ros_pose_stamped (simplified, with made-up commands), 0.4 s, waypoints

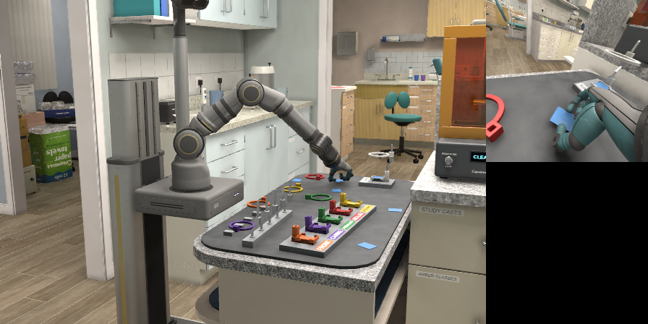R 480 373 14, -26 38 -89, 83 56 -1, 15, tips 14 19 91, 14 57 91, 5 36 57. Base. Camera 970 -1558 481, -41 89 -19, 91 41 -1
pose: {position: {x: 0.4804, y: 0.3731, z: 0.0144}, orientation: {x: -0.458, y: -0.857, z: -0.109, w: 0.209}}
gripper: {position: 0.0153}
thumb: {thumb_x: 0.0140, thumb_y: 0.0189, thumb_z: 0.0905}
index: {index_x: 0.0145, index_y: 0.0572, index_z: 0.0914}
middle: {middle_x: 0.0051, middle_y: 0.0364, middle_z: 0.0568}
base: {forward: 0.0000, left: 0.0000, turn_left: 0.000}

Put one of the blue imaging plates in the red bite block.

pose: {position: {x: 0.4794, y: 0.3731, z: 0.0216}, orientation: {x: -0.458, y: -0.858, z: -0.111, w: 0.204}}
gripper: {position: 0.0131}
thumb: {thumb_x: 0.0142, thumb_y: 0.0196, thumb_z: 0.0895}
index: {index_x: 0.0152, index_y: 0.0543, index_z: 0.0900}
middle: {middle_x: 0.0051, middle_y: 0.0364, middle_z: 0.0593}
base: {forward: 0.0000, left: 0.0002, turn_left: 0.000}
